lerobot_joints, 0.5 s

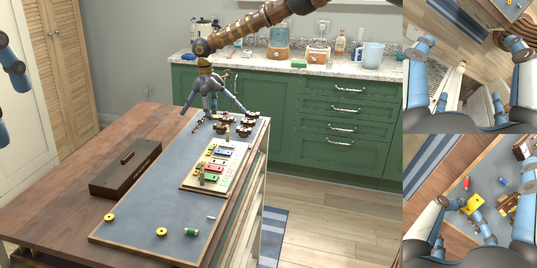R joints 47 72 -112 54 87 -70 -90, 728 -502 37, -14 -2 -99, -20 98 0, 26, tips 0 -22 179, 136 0 166, 0 23 179, -136 0 166. L joints -19 101 81 112 -104 -94 -5, 522 552 511, 0 0 -100, 0 -100 0, 195, tips 0 110 179, 110 0 179, 0 -110 179, -110 0 179. Torso joints 566. Base. Camera 92 719 664, 44 -77 -46, -87 -48 -2
{"right_j1.pos": 47.3, "right_j2.pos": 72.3, "right_j3.pos": -111.6, "right_j4.pos": 54.4, "right_j5.pos": 87.2, "right_j6.pos": -70.2, "right_j7.pos": -90.4, "right_grip.pos": 13, "right_thumb_x.pos": 0.0, "right_thumb_y.pos": -22.5, "right_thumb_z.pos": 178.7, "right_index_x.pos": 135.9, "right_index_y.pos": 0.0, "right_index_z.pos": 165.8, "right_middle_x.pos": 0.0, "right_middle_y.pos": 23.0, "right_middle_z.pos": 178.9, "right_ring_x.pos": -135.6, "right_ring_y.pos": 0.0, "right_ring_z.pos": 166.3, "left_j1.pos": -18.6, "left_j2.pos": 101.3, "left_j3.pos": 81.1, "left_j4.pos": 111.9, "left_j5.pos": -103.6, "left_j6.pos": -93.9, "left_j7.pos": -4.6, "left_grip.pos": 100, "left_thumb_x.pos": 0.0, "left_thumb_y.pos": 109.7, "left_thumb_z.pos": 178.8, "left_index_x.pos": 109.8, "left_index_y.pos": 0.0, "left_index_z.pos": 178.8, "left_middle_x.pos": 0.0, "left_middle_y.pos": -109.8, "left_middle_z.pos": 178.8, "left_ring_x.pos": -109.8, "left_ring_y.pos": 0.0, "left_ring_z.pos": 178.8, "t1.pos": 566.1, "forward.pos": 0.0, "left.pos": 0.0, "turn_left.pos": 0.0}

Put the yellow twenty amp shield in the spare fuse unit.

{"right_j1.pos": 48.4, "right_j2.pos": 74.2, "right_j3.pos": -110.9, "right_j4.pos": 59.8, "right_j5.pos": 86.5, "right_j6.pos": -71.9, "right_j7.pos": -86.5, "right_grip.pos": 6, "right_thumb_x.pos": 0.0, "right_thumb_y.pos": -20.7, "right_thumb_z.pos": 178.2, "right_index_x.pos": 131.5, "right_index_y.pos": 0.0, "right_index_z.pos": 168.8, "right_middle_x.pos": 0.0, "right_middle_y.pos": 18.5, "right_middle_z.pos": 176.8, "right_ring_x.pos": -137.4, "right_ring_y.pos": 0.0, "right_ring_z.pos": 164.1, "left_j1.pos": -18.6, "left_j2.pos": 101.3, "left_j3.pos": 81.1, "left_j4.pos": 111.9, "left_j5.pos": -103.6, "left_j6.pos": -93.9, "left_j7.pos": -4.7, "left_grip.pos": 100, "left_thumb_x.pos": 0.0, "left_thumb_y.pos": 109.8, "left_thumb_z.pos": 178.8, "left_index_x.pos": 109.9, "left_index_y.pos": 0.0, "left_index_z.pos": 178.8, "left_middle_x.pos": 0.0, "left_middle_y.pos": -109.9, "left_middle_z.pos": 178.8, "left_ring_x.pos": -109.9, "left_ring_y.pos": 0.0, "left_ring_z.pos": 178.8, "t1.pos": 566.2, "forward.pos": 0.0, "left.pos": 0.1, "turn_left.pos": 0.0}
